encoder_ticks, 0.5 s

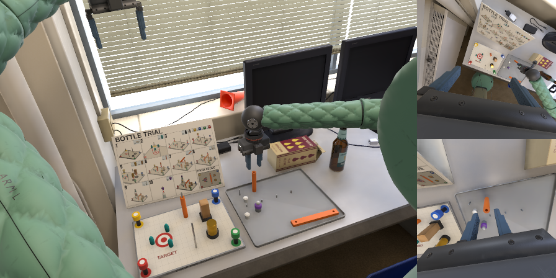R joints 75 48 -84 98 79 -86 58, 812 -261 877, 1 1 -100, -14 -99 -1, 34. L joints 119 23 -96 65 -68 106 -135, 897 104 1414, 0 0 -100, 0 -100 0, 110. Torso joints 679. Base. Camera 67 251 1585, 77 -34 -54, -46 -88 -10
2905,2590,1091,3158,2947,1074,2705,34,3407,2306,959,2792,1278,3254,507,110,679,0,0,2048

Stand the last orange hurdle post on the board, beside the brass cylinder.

2897,2589,1090,3157,2941,1081,2704,34,3408,2306,959,2794,1278,3254,508,110,679,0,0,2048
